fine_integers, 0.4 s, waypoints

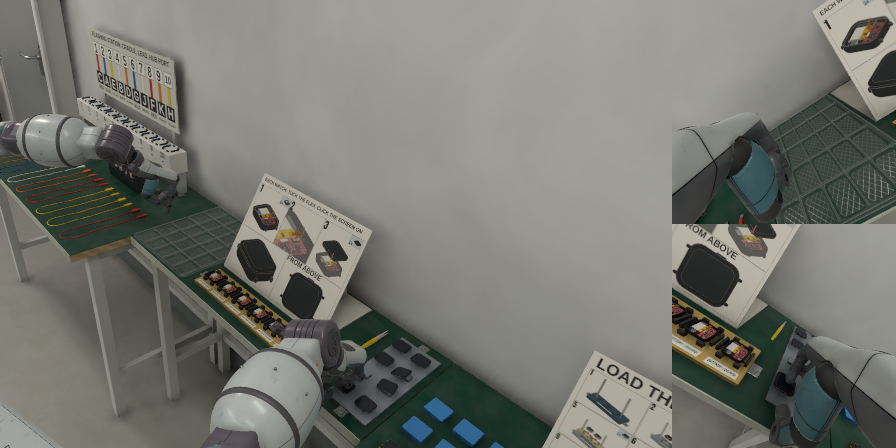R 793 -360 19, 0 1 -100, 98 19 0, 22, tips 24 29 133, 25 87 135, 8 55 93. L 668 431 117, 0 0 -100, -98 -21 0, 0, tips 30 -54 100, 26 -60 154, 8 -54 93. Base. Camera 302 -979 868, 51 71 -49, 83 -55 8
79336,-35997,1853,-19907,-24211,-14,2180,2396,2874,13342,2516,8734,13496,834,5453,9286,66793,43105,11726,24385,-19786,31,0,2967,-5423,9989,2583,-5953,15359,823,-5404,9336,0,0,0

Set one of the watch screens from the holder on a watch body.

79482,-35918,1567,-19853,-24130,8,2202,2398,2924,13310,2519,8732,13488,835,5376,9293,66829,43129,11671,24367,-19804,53,0,2985,-5461,10014,2636,-5932,15356,814,-5379,9302,6,8,2
